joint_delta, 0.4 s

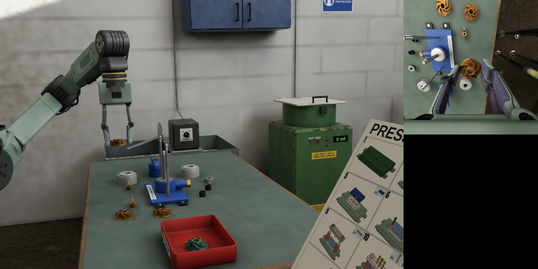R joints -62 114 55 111 52 109 24, 575 -17 172, 0 -1 -100, -100 -4 0, 44. Torso joints 551. Base. Camera 582 -1113 370, 19 96 -18, 98 -20 -3

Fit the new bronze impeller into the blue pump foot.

R603519579318576529600491 B500500500
